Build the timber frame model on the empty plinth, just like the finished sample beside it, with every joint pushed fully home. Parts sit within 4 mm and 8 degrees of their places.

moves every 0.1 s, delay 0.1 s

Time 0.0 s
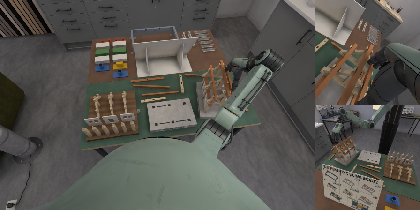C558 R599658389500600500503500600115t519487648i527625649m505626650r484626645e551635300 E502558

hold
R500494500
R500486500
R500482500
R499485500
R500490500
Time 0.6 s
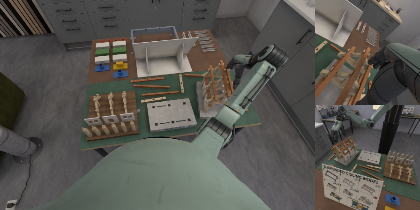C558 R599651389500600500503500600115t519487648i527625649m505626650r484626645e552633302 E502558

R500495500
hold
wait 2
Ri498500500m500490500r500497500
Ri496500500m500464493r500471500
Ri494500499m501438468r501436480
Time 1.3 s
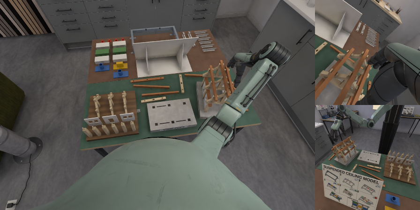C558 R599650389500600500503500600115t519487648i526625649m505618650r484623646e552633302 E502558

Ri494500499m502444451r502433450
Rm505470453r503460439
Rr501488460
Rm500498490r501499485
Rm500499496r500500495
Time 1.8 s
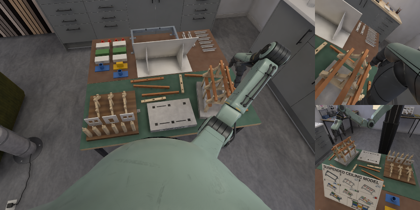C558 R599650389500600500503500600083t520487648i519625648m508553592r486548583e552633302 E502558

Ri500498501
R493500498500499500500t500503501i500490502m500500499r500500499
R483501494500498500500t500507501i500487501
R470501489500496500500t500510501i500487501
R458501485501494500500t500510500i500490500
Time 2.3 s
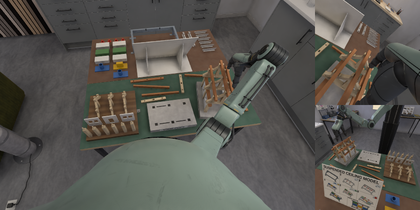C558 R594651387500600500501500600071t520493649i519612650m508552590r486548580e548637300 E502558

R451502483501494500500t500510500i500490500
R449502483500493501500t500510500i500489500
R449502483499493501500t500510500i500489500
R449502483500493501500t500511500i500490500
R450502482500493501500t500511500i500490500
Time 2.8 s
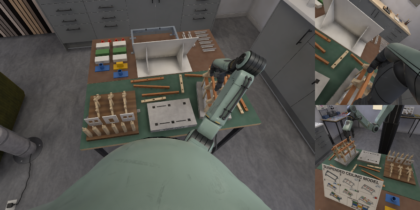C558 R567651378501600502489498599046t520509649i519595650m508552590r486548580e535649292 E502558

R449502482500493501500t500510500i501490500
R449502482500493501500t500510500i501489500
R449502482499493501500t500510500i500494500
R449502483499493501500t500510500i500495500
R449502483500493501500t500499500i500498500
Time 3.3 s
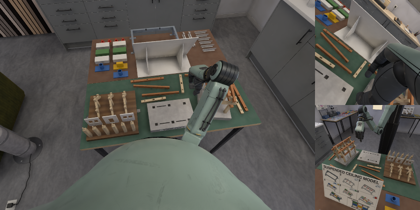C558 R539652368501600503476497597023t519525649i520582650m508552590r486548580e521657284 E502558

R449502483500493501500t501508498i502487497m500500498r500500498
R449502483500493501500t500502500i500499500m500501500r500501500
R450502483500493501500t500504500m500500501r500500501
R450502482500493501500t499500501i499504501r500500501
R454502484500494501500t500510498i501491498m500500498r500500498
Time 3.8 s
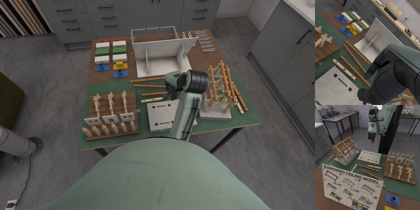C558 R508653357500600504463496593015t520531649i521578650m508552590r486548580e510662274 E502558

R460502486500495502500t500502500i500501500m500500499r500500499
R470501490500495502500m500500501r500500501
R480500494500497501500r500500501
R490501497
R497501499500499501500
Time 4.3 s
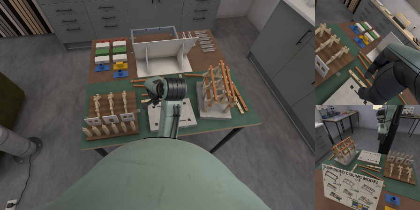C558 R494654352499600505457496590013t520533649i521578650m508553590r486549580e505664270 E502558

hold
hold
hold
B500500498
B500500492
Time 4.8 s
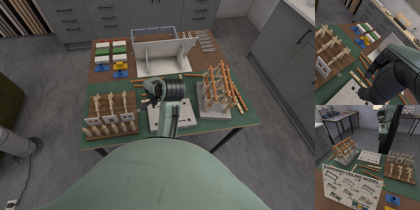C558 R494654352498600505456495590013t520533649i521579650m508553590r486549580e505664269 E502558

B500500483
B500500475
B500500468
B500500461
B500500455
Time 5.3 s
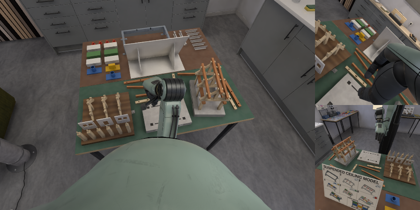C558 R494654352498600505456495590013t520533649i521579650m508553590r486549580e506664269 E502558

R501500500 B500500449
B500500445
B500500441
B500500437
B500500436
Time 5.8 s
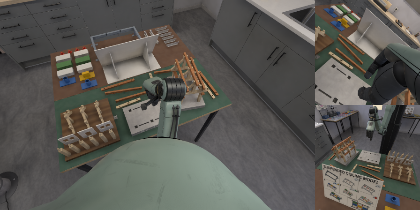C558 R494654352498600505456495590013t520533649i521579650m508553590r486549580e506664269 E502558

B500500435
B500500435
B500500436
B500500438
B500500440
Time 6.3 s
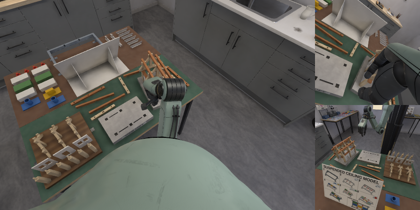C558 R494654352498600505456495590013t520533649i521579650m508553590r486549580e506664269 E502558

B500500445
B500500450
B500500456
B500500462
B500500468
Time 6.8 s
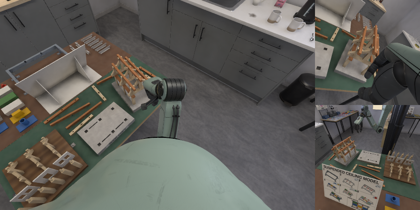C558 R494654352498600505456495590013t520533649i521579650m508553590r486549580e506664269 E502558

B500500476
R499500500 B500500484
R498500500 B500500492
hold
hold
